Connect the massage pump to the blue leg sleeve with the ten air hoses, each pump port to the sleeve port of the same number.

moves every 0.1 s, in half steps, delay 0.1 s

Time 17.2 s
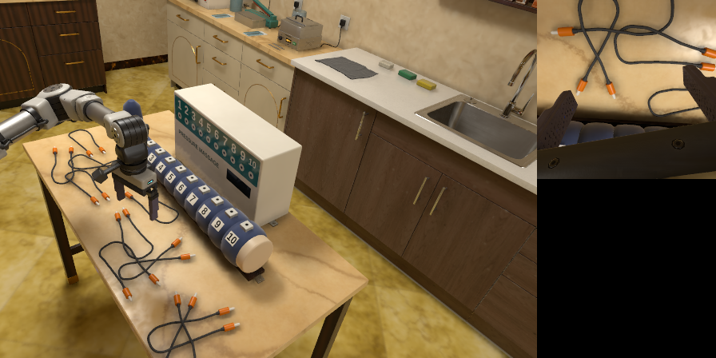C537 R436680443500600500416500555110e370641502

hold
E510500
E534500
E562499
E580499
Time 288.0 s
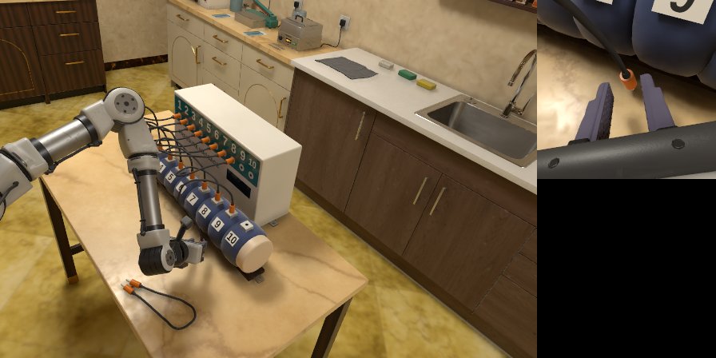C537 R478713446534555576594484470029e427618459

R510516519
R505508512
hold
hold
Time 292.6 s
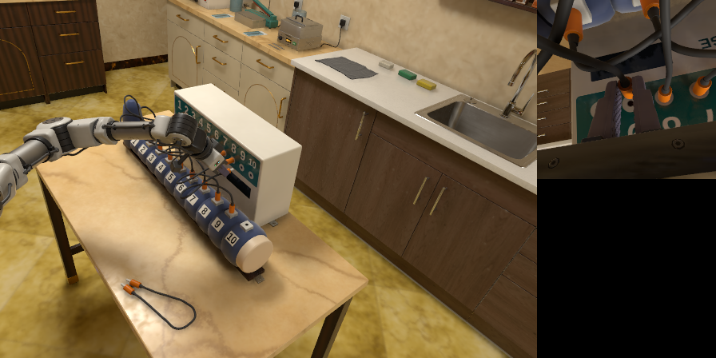C537 R492672483547579540435500576013e378652476

R522500514
R515500513
R514498512
R514500512
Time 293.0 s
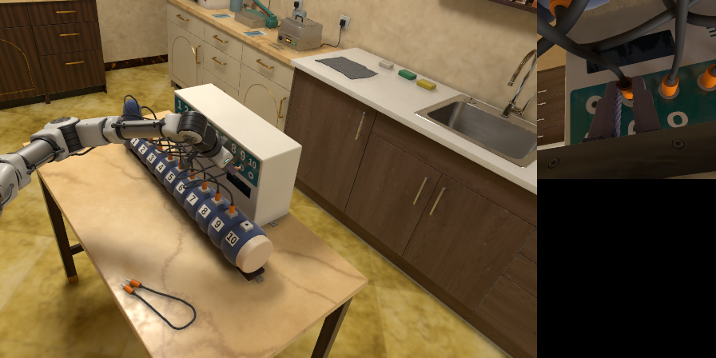C537 R496672486547579539435500576013e383651476

R514500512
R514500514501500498500
R519502518503500497500
R520502520
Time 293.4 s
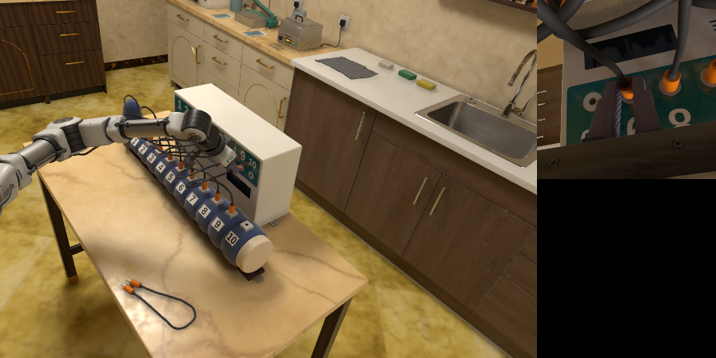C537 R499671487546580538436500577014e386651475

R523502522504498495500
R528502526506500492500e508496499
R531502529
hold
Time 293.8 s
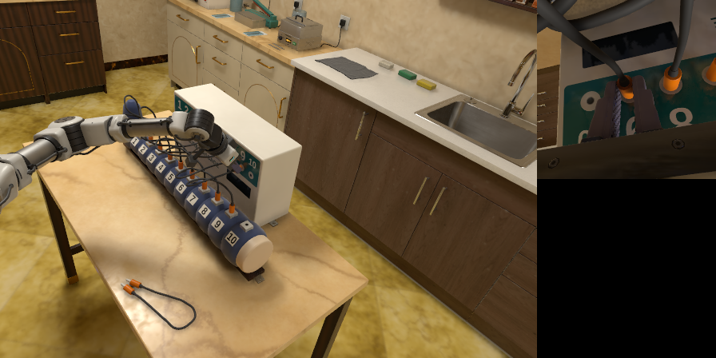C537 R500671488546580539436500577014e387650475

R520502520
R512500513505500494500
R505500507504500495500
R499500502
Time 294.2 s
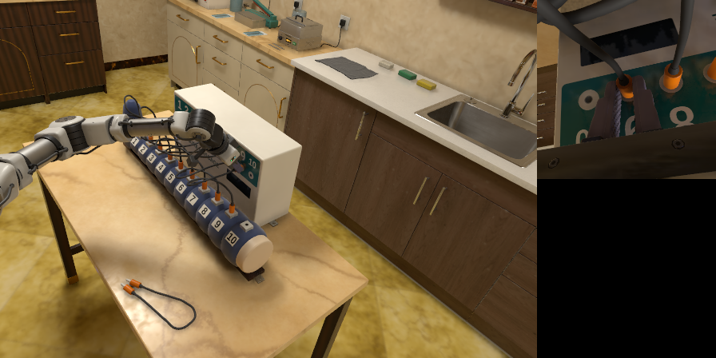C537 R500672489546580539436500577014e387650475

R493500496501498498500
hold
R494498495
hold
hold
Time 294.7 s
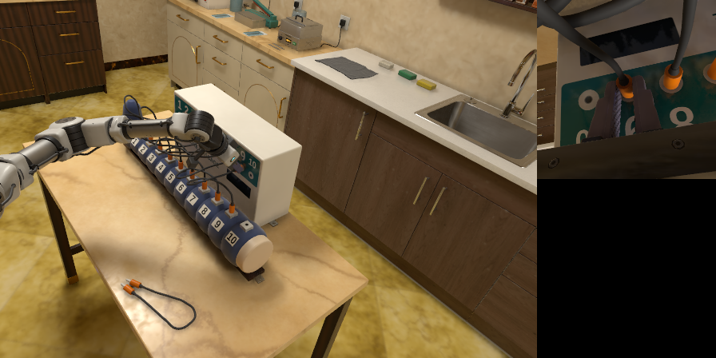C537 R500672489547579540435500576014e386650475

R498498499500500500500
hold
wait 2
R500500500
hold
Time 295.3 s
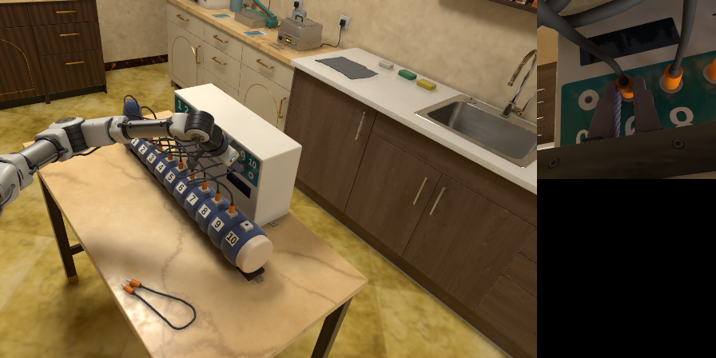C537 R500672489547579540436500576014e386650475

hold
hold
R500500500500500500516
hold
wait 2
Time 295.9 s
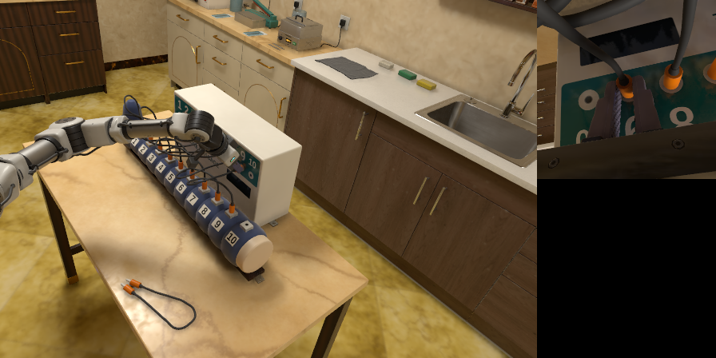C537 R500672489547579540436500576014e386650475

hold
hold
R497494497497500503500
R486472491488500514500
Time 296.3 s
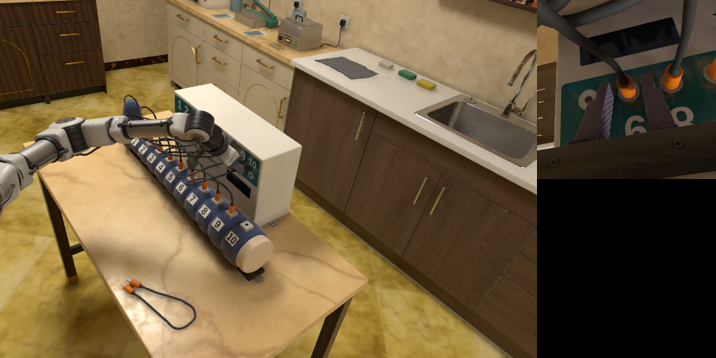C537 R500671488546579539436500576030e387650475

R477444483478500526500
R473416480469498537500
R470400477461500546500
R468394473459502549500e568368479
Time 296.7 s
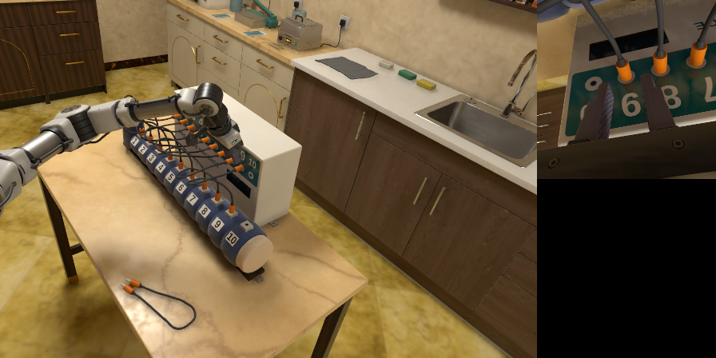C537 R496659485529592525435500576030e393641475

R464400465462510549500e550352469
R450422450472534542500e519370471
R442454435483560533500e487402478
R436492430491578524500e463442495
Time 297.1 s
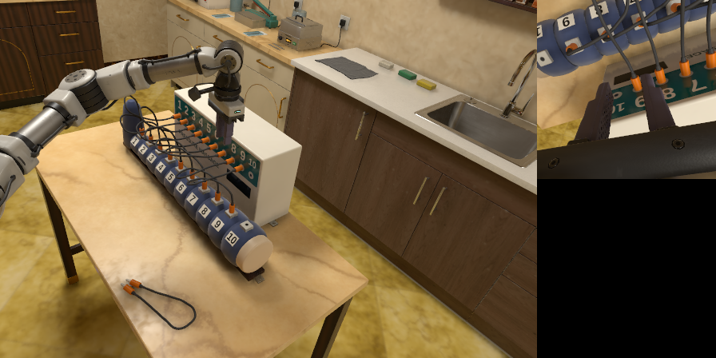C537 R487641476499600501450499586030e403614470

R436514427496586515500e451464503
R437524426495590512500e448480506
R438526424495590512500e459498508
R443528425494592513500e468502507
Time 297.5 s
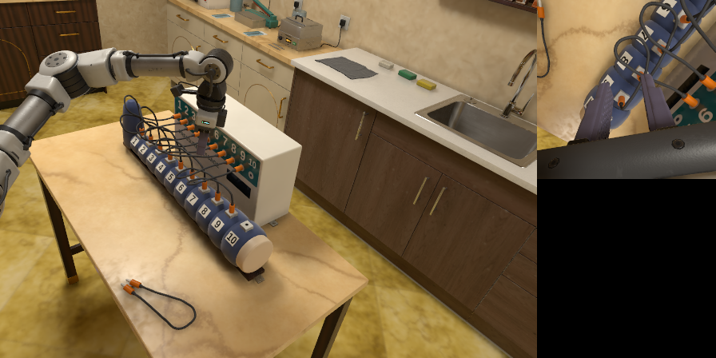C537 R474643461488599503509498600030e394604470

R447530429491592514500e473494504
R450534432490592515500e486504504
R456540434489592517500e493502502
R462544439487592518500e503502500
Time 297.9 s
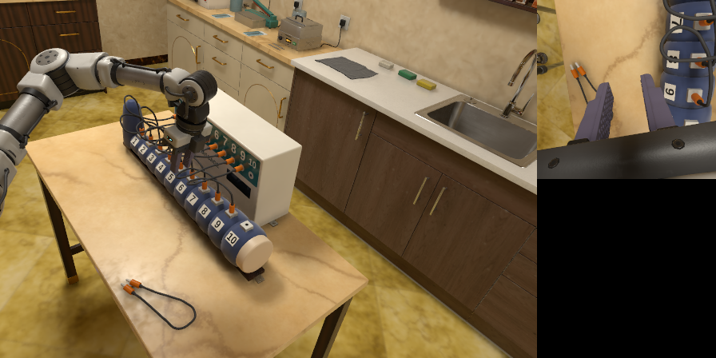C537 R463649446482598509569506572030e389604470

R468546442486592520500e513514503
R472548443482592521500e523508498
R477552447482590524500e527510499
R480554449482590524500e535508496
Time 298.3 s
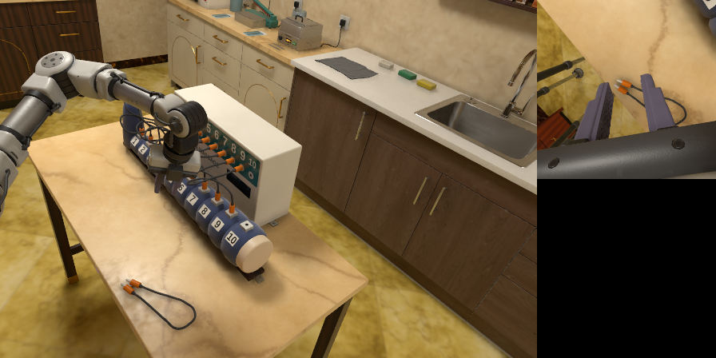C537 R455661433474596514597525505030e392605470

R483556449479590524500e539510494
R484556450478590526500e544518495
R484556450475588526500e546510489
R484556450474588528500e552520489
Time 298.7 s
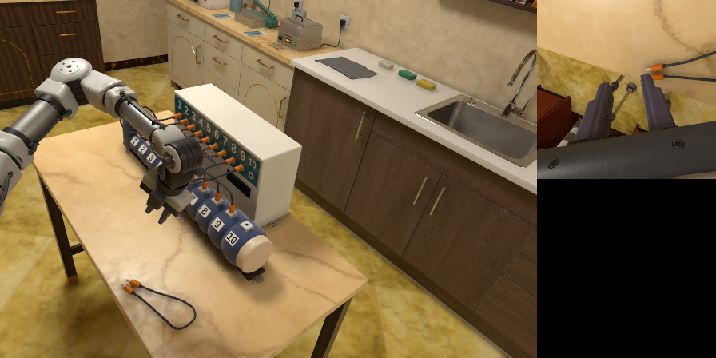C537 R452671424469593519578537449030e399608469

R483556452476586529500e554516485
R483558452473586529500e558520481
R485560453471584531500e558524481
R485564453469584534500e562526476
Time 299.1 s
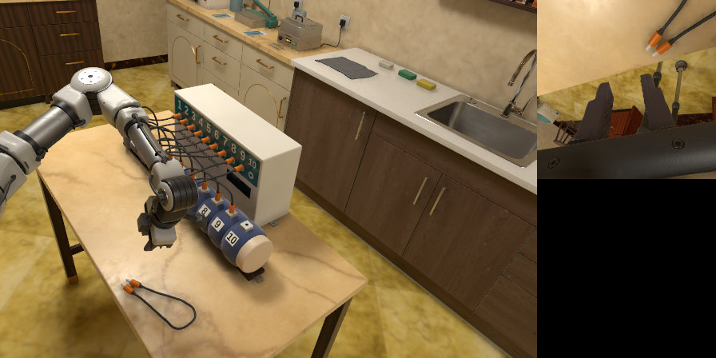C537 R449683414463590524524535409030e410611466

R482570456469582534500e560536475
R483582462469578534500e555562481
R485592471471570531500e548580483
R489590485478550523500e532570490
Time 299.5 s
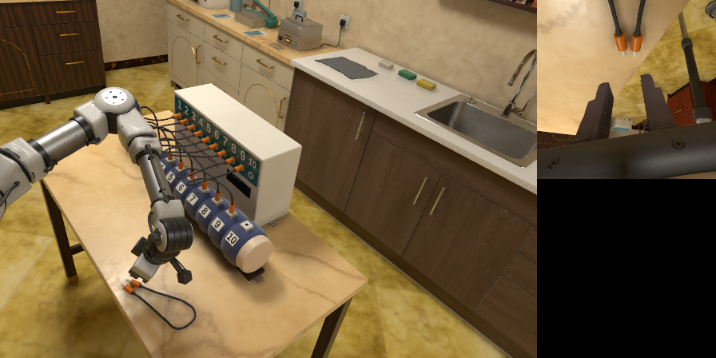C537 R445702404456585530457509410030e426624461

R493576496486532514500
R496542502492514506500
R499516502
hold
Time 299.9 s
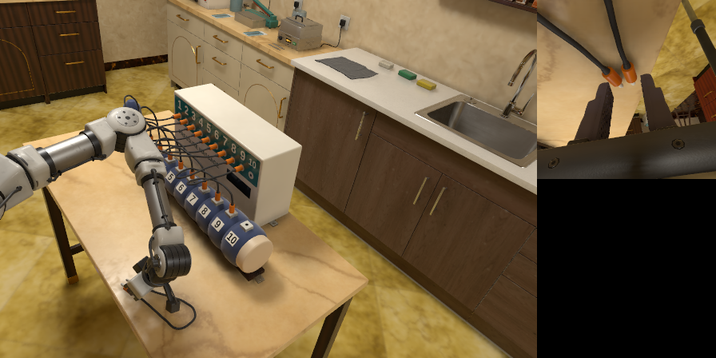C537 R444712404455584530444500417030e428632460

hold
R519504487506496508500
R532512475511494515500e564504446
R524522481511496515500e560490451
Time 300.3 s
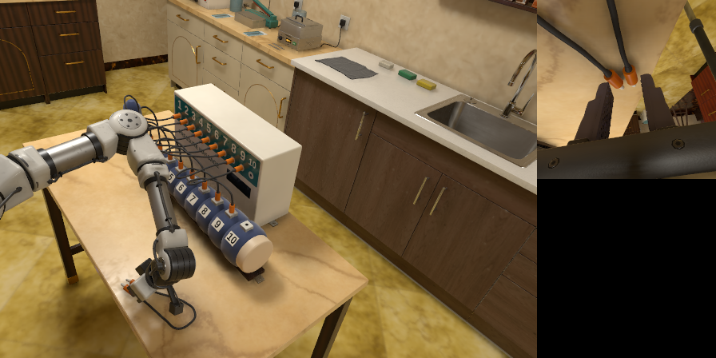C537 R446713403451581531446500416030e430633458

R503524497506496508500e529496472
R488524508e504502498
R482528509
R484522510
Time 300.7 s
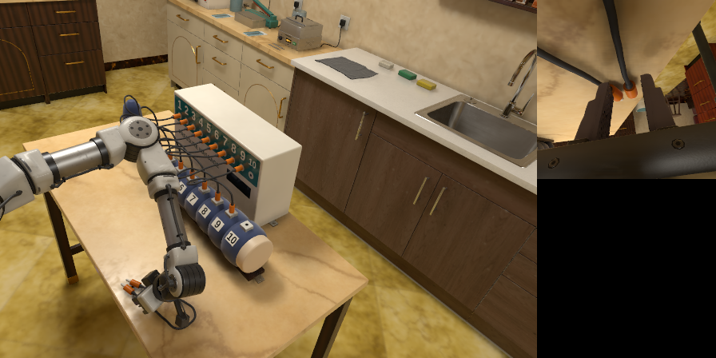C537 R446718402446577533448500415030e437633452

R482524509500502500521
R492514506
R497504503500500500500
R497504500
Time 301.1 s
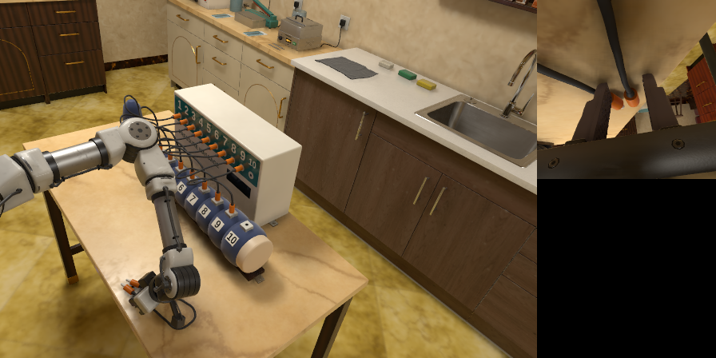C537 R444721404447577534447501415040e436634453

hold
hold
R493504499
R482504506
R469504515
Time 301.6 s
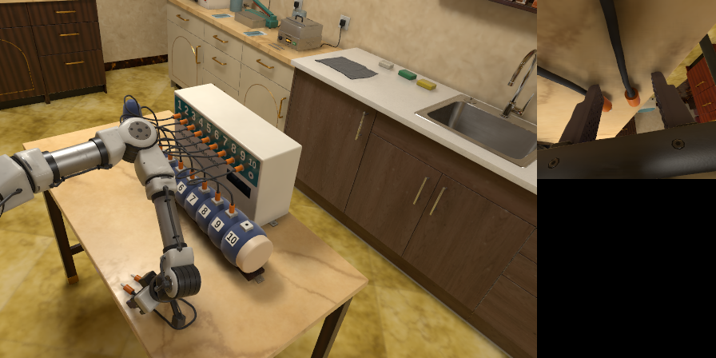C537 R444721403447577534447501415050e436634453

R461504525
R461504525500500500460e474488522
R473504516502500501460
R489504507502502501460
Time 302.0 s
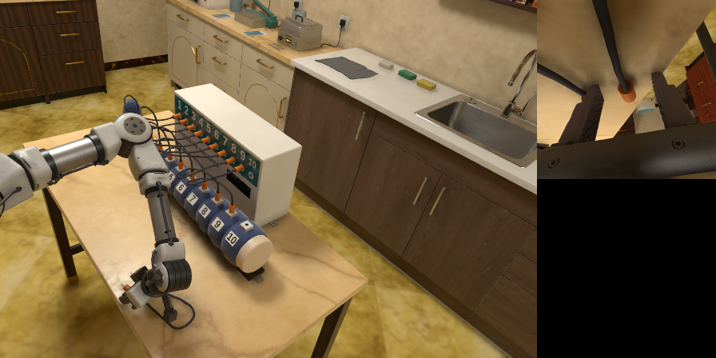C537 R437721407446578533448500415051e431632458

hold
R500504506501502498460
R500504506501500498500
hold
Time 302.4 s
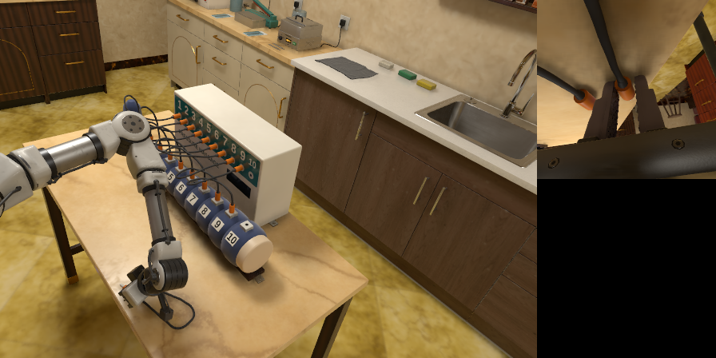C537 R436721407446578533447499415015e430633458

hold
hold
hold
R503484503503498497500
R505462504505494491500
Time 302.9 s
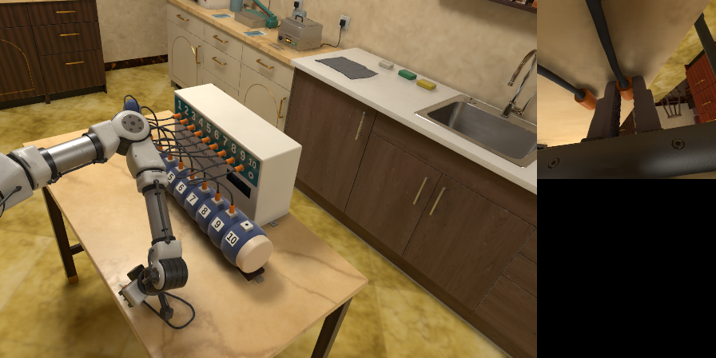C537 R436721407446577533447499415014e430633458

R512438505507484477500
R520426507510472464500e454428524
R531430510510458454500e441426526
R537444513509450450500e433436527
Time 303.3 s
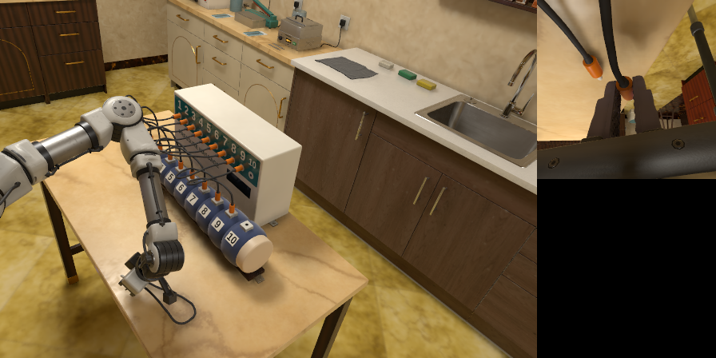C537 R439710409455584531458511410014e424623461

R540454515504444451500e430454527
R541460516502442454500e431462523
R541462516502440460500
R540462515501438467500
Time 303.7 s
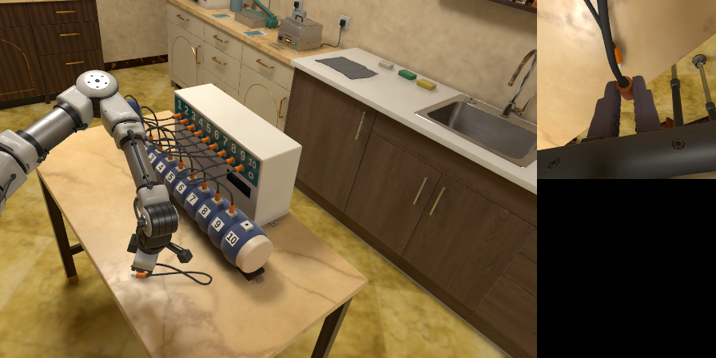C537 R448699412478596520508522403014e407610468

R541460514503438474500
R541462516505438478500
R541462516509438484500e496500502
R541462516512436489500e514504496
